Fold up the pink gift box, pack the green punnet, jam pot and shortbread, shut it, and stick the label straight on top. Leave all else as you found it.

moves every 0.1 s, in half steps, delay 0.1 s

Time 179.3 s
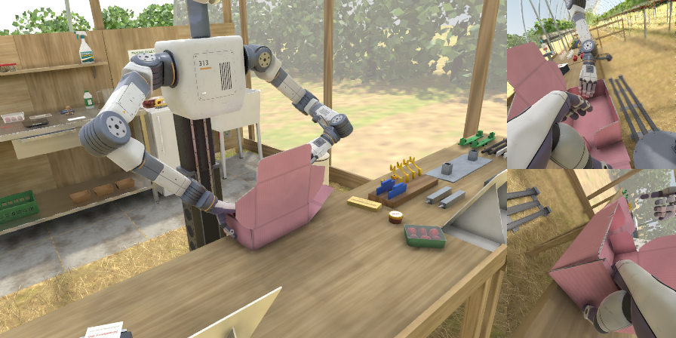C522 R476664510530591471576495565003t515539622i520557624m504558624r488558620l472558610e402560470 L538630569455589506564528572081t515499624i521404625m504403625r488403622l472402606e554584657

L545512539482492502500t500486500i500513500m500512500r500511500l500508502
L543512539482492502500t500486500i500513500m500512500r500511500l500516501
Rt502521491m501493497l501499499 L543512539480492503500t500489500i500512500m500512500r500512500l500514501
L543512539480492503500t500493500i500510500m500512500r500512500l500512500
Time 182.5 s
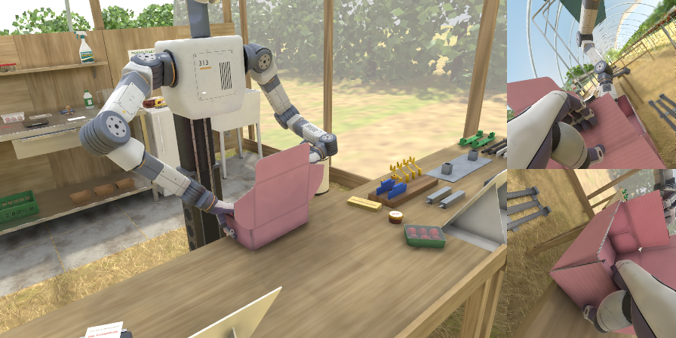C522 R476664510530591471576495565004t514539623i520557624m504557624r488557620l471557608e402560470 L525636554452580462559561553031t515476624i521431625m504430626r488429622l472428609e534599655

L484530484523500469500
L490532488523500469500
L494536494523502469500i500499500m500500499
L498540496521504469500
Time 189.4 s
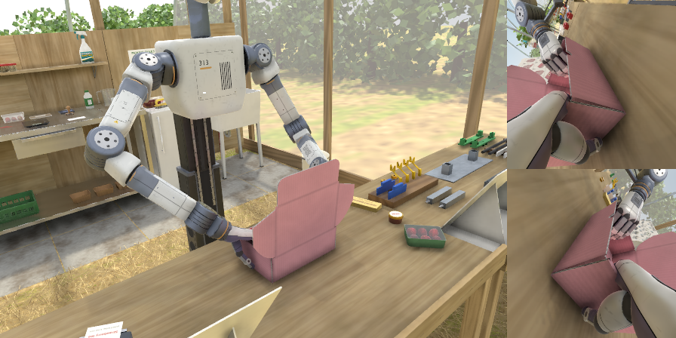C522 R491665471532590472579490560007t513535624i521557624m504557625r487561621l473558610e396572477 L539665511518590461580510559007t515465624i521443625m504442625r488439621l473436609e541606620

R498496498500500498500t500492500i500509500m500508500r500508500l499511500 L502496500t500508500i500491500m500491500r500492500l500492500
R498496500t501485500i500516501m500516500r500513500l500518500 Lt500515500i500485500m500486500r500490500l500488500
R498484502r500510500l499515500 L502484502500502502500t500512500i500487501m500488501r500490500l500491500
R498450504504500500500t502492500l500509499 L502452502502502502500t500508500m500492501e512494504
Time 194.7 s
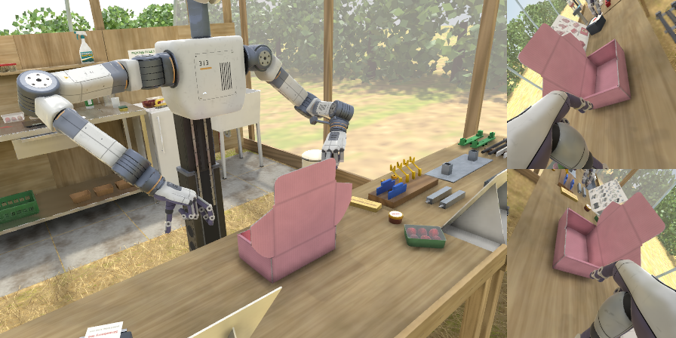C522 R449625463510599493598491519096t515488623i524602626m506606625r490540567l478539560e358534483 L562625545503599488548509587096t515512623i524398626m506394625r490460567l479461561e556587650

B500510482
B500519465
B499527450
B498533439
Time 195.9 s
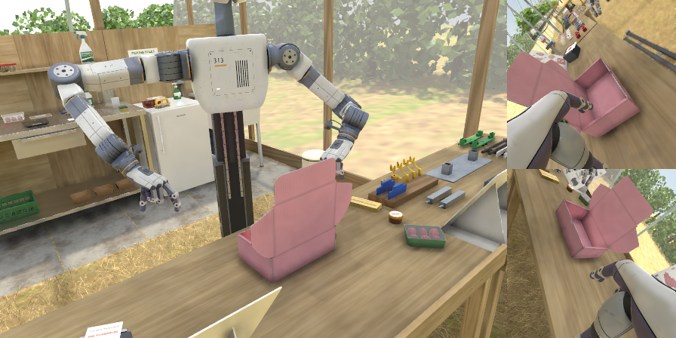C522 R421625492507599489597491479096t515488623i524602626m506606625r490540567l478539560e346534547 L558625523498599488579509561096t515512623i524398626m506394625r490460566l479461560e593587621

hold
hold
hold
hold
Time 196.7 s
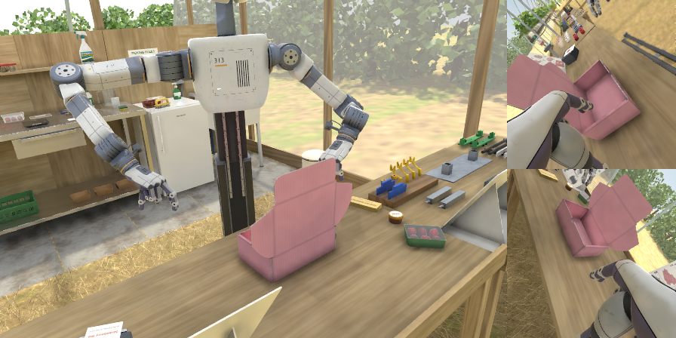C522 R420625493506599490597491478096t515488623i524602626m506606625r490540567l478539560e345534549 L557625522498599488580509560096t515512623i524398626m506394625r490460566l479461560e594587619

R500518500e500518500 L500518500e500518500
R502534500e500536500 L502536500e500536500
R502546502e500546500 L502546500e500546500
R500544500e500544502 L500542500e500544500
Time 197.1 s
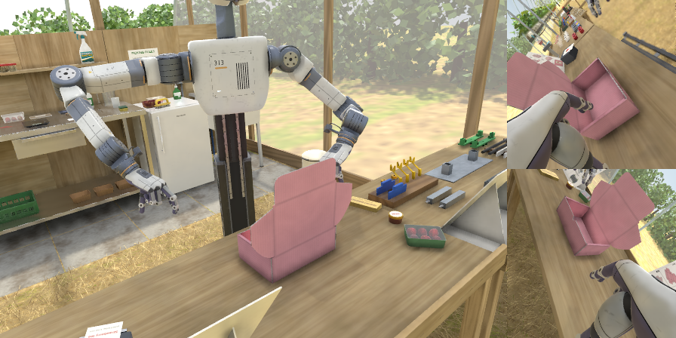C522 R420629493506599490597491477096t515488623i524602626m506606625r490540567l478539560e345537549 L557629522498599488580509560096t515512623i524398626m506394625r490460566l479461560e594591619

R498534500e498536502 L498532500e502536500
hold
hold
hold
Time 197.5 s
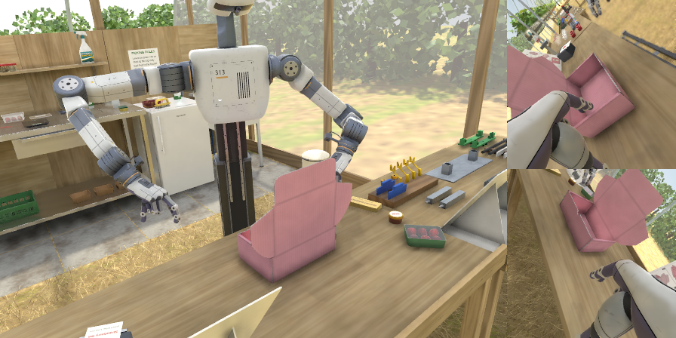C522 R419636493506599490597491477096t515488623i524602626m506606625r490540567l478539560e345544549 L556636522498599488580509560096t515512623i524398626m506394625r490460566l479461560e594598619

L500502500
hold
hold
hold
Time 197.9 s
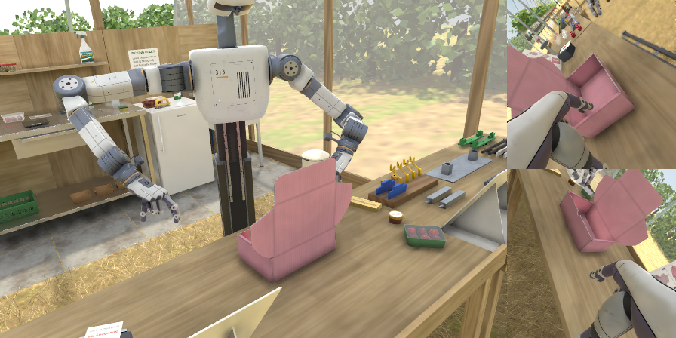C522 R419636493506599490597491477096t515488623i524602626m506606625r490540567l478539560e345544549 L557636522498599488580509560096t515512623i524398626m506394625r490460566l479461560e594598619

hold
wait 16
L542500517500488496500
L583502528498478492500
L603506519498472490500
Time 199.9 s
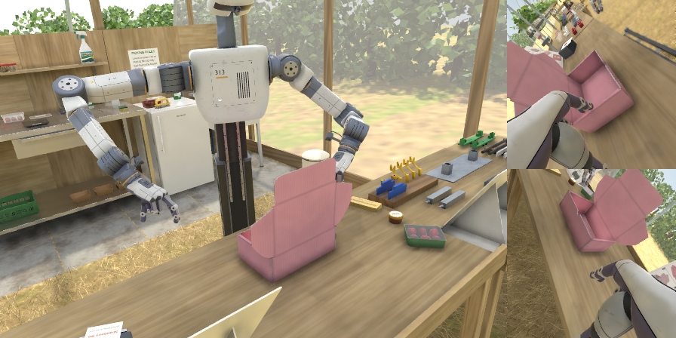C522 R419636493507599490597491477096t515488623i524602625m506606625r490540567l478539560e345544549 L562636524501599488577507564096t515512623i524398626m506394625r490460566l479461560e595596621

L600510495498472490500
L597514465498470490500
L597520447498470490500
L590522439498472490500
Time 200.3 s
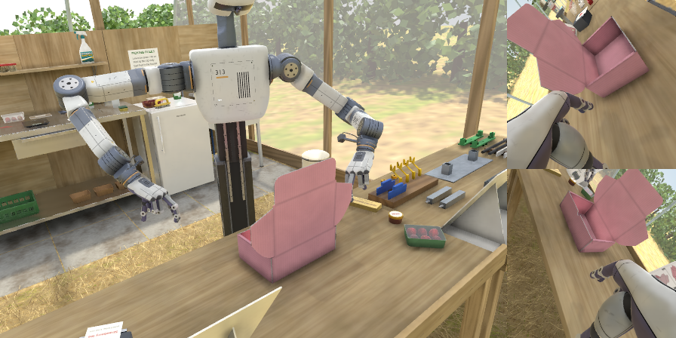C522 R419636493506599490597491477096t515488623i524602625m506606625r490540567l478539560e345544549 L582638522510599487563504578096t515512623i524399626m506394625r490460566l479461560e597592627

L592522439498472488500
L592520441498470488500
L592520441498470490500
L592520439498472490500
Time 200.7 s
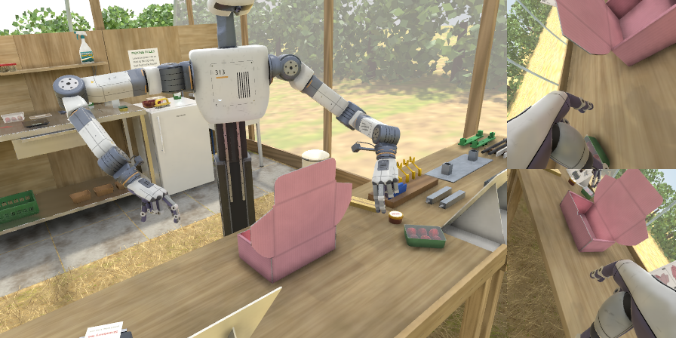C522 R419636493506599490597491477096t515488623i524603625m506606625r490540567l478539560e345544549 L602642510519598489546501589096t515512623i524399626m506394625r490460566l479461560e597595618

L592522437498472488500
L592522437498470488500
L586520444498472488500
L555512464498482492500
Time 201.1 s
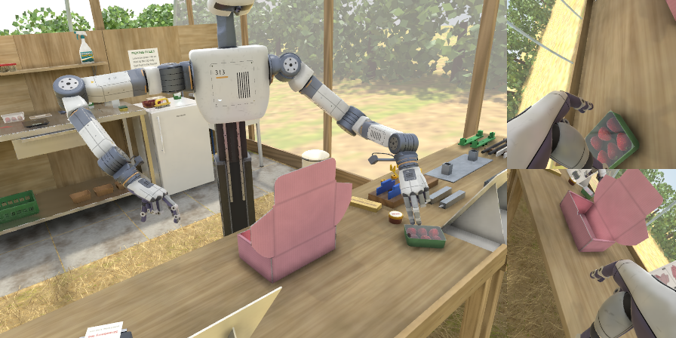C522 R419636493506599490597491477096t515488623i524603625m506606625r490540567l478539560e345544549 L621647498527596493527500596096t515512623i524398626m506394625r490460566l479461560e595597604

L520504485
L502500498
hold
hold
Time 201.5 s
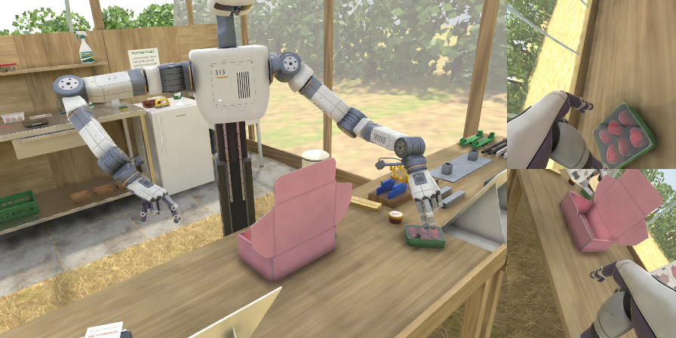C522 R419636493506599490597491477096t515488623i524603625m506606625r490540567l478539560e345544549 L626647495530595493522500598096t515512623i524398626m506394625r490460566l479461560e594597598

hold
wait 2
R500500500
hold
hold
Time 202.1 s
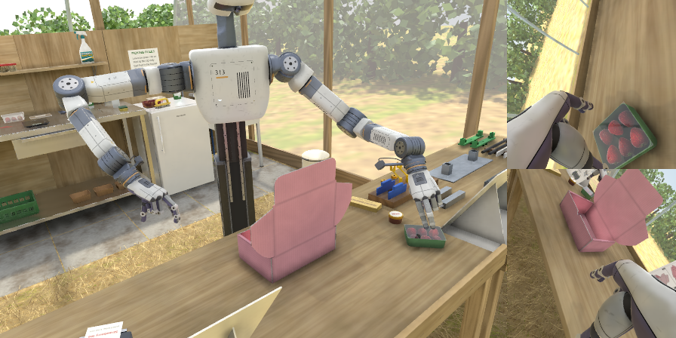C522 R419636493506599490597491477096t515488623i524603625m506606625r490540567l478539560e345544549 L626647495530595493522500598096t515512623i524399626m506394625r490460566l479461559e594597598

hold
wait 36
L500528500
L500558502
L498572502
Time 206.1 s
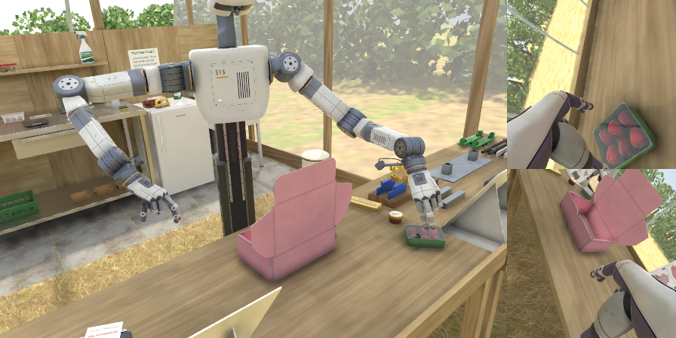C522 R419636493506599490597491477096t515488623i524604625m506606625r490540567l478539560e345544549 L626649495530595493522500598096t515512623i524398626m506394625r490460566l479461559e593597598

L500564502
L500552500
L500540500
L500522500
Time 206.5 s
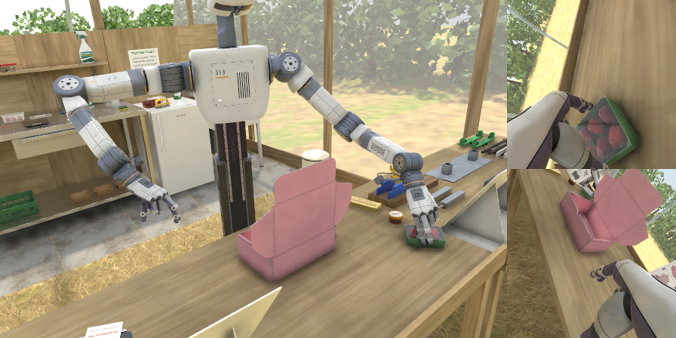C522 R419636493506599490597491477096t515488623i524604625m506606625r490540567l478539560e345544549 L626662495530595493522500598096t515512623i524398626m506394625r490460566l479461559e590601596

Li500495498
hold
Li500494498
Li500494498
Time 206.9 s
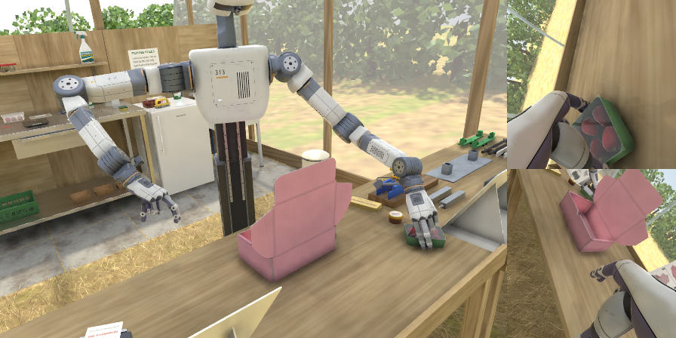C522 R419636493506599490597491477096t515488623i524604625m506606625r490540567l478539560e345544549 L626665495530595493522500598096t515513623i523397625m506394625r490460566l479461559e589601595

Li500496499
Li501500500
Li500502501
hold
hold
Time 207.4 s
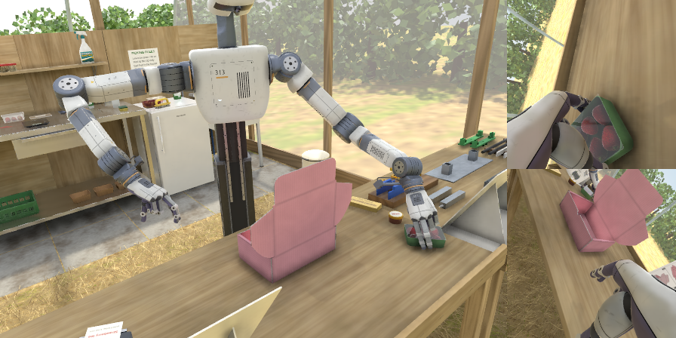C522 R419636493506599490597491477096t515488623i524604625m506606625r490540567l478539560e345544549 L626665495530595493522500598096t515512623i524394624m506394625r490460566l479461559e589601595

hold
hold
hold
hold
L500500502
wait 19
Lt500495501i500505501m500505500
Li500505501
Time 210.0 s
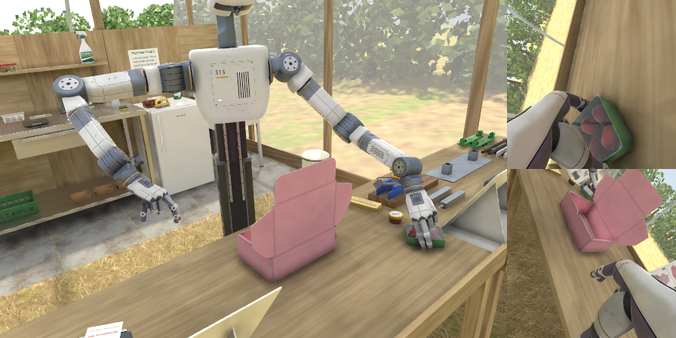C522 R419636493506599490597491477096t515488623i524604625m506606625r490540567l478539560e345544549 L626665496530595493522500598096t515512623i523395625m506394625r490460566l479461559e589601595

Lt499494501i501500500m500505500
L500500500t500498501i500496499m500505500
Lm500505500
Lm500505500
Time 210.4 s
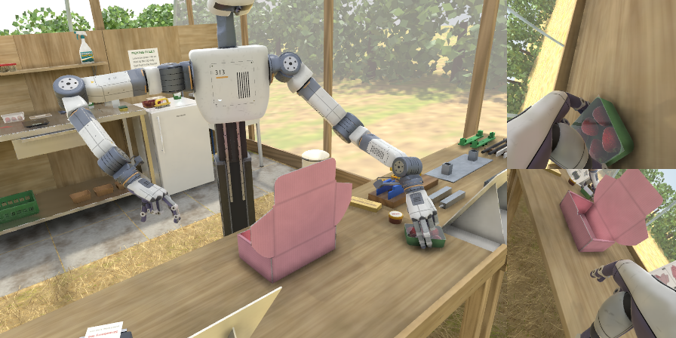C522 R419636493506599490597491477096t515488623i524604625m506606625r490540567l478539560e345544549 L626665496530595493522500598094t515508624i524398626m506400625r490460566l479461559e589601595

Lm500505500
Lm500505500
Lm501500500
Lt500493502i500503501m500502500r500500499l500500499
Lt500489502i500505501m500504500r500500497l500500497
Li500504501
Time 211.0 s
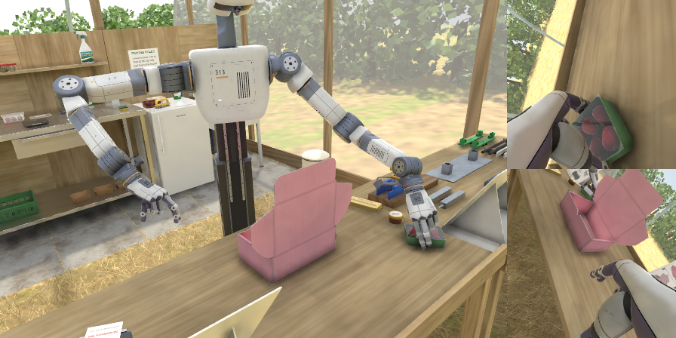C522 R419636493506599490597491477096t515488623i524604625m506606625r490540567l478539560e345544549 L626665496530595493522500598092t515508624i523397625m506405625r490460565l479461559e589601595

Lm500505500r500500497l501500497
Li500502501m500508500r500500497
Li500503501r500500497l501499498
Lr500500497l500500498
hold
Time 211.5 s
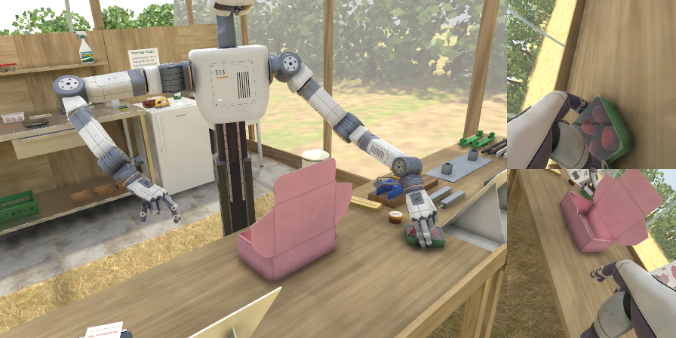C522 R419636493506599490597491477096t515488623i524604625m506606625r490540567l478539560e345544549 L626665495530595493522500598086t515504625i523400626m506406625r490460561l479460555e589601595

Lt500494501r500499497l500500498
hold
hold
L502502502r499499499l500499499
hold
hold
Lt499494501r500499499l500499499
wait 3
L500502500
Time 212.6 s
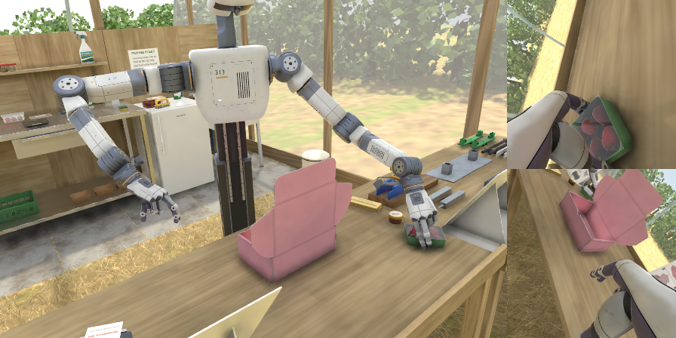C522 R419636493506599490597491477096t515488623i524604625m506606625r490540567l478539560e345544549 L626665496530595493522500598085t515504625i523401626m506407625r490458556l478458551e589601595

hold
hold
hold
hold
hold
hold
hold
hold
Li501501500
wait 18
Lt501494501i499500500
hold
hold
hold
hold
hold
hold
hold
hold
hold
hold
hold
hold
hold
hold
Lt499495501
hold
hold
Lt500495501i500502500
hold
hold
hold
hold
hold
hold
hold
hold
hold
L500476500
L500448500
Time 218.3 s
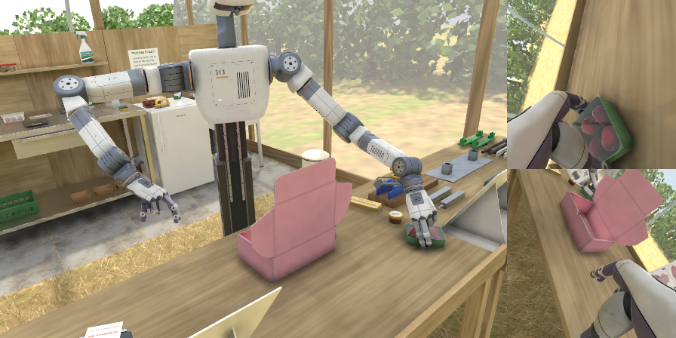C522 R419636493506599490597491477096t515488623i524604625m506606625r490540567l478539560e345544549 L626665496530595493522500598084t515504625i523403626m506407625r490458556l478458551e589601595

L496424504500502500500e519488521
L482420514500504500500
L455436533500510500500
L427460554500516500500
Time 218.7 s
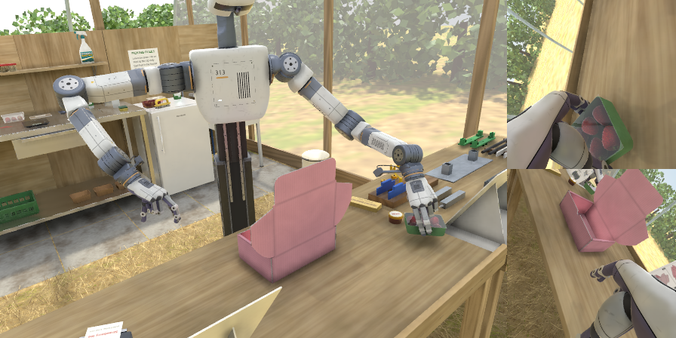C522 R420636493506599490597491477096t515488623i524604625m506606625r490540567l478539560e345544549 L624652497530595493523500597084t515504625i523403626m506407625r490458556l478458551e592599600

L410476567500520502500
L406476569500520502500
L406476569500520500500
L408478567500520500500
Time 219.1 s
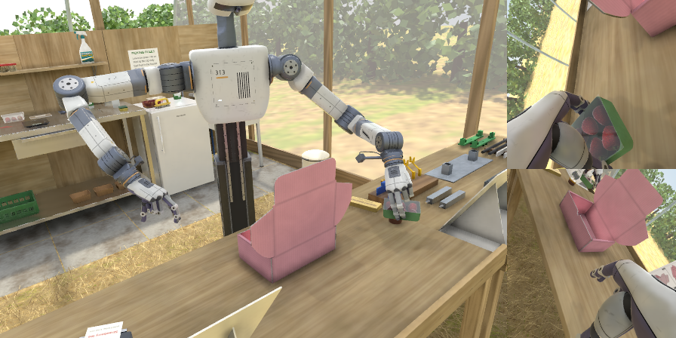C522 R420636493507599490597491477096t515488623i524604625m506606625r490540567l478539560e345544549 L608645508529595489535500594084t515504625i523403626m506407625r490458556l478458551e594597616

L404480565500520502500
L404482557502520502500e493492552
L397488541502520502500
L389496525500520500500
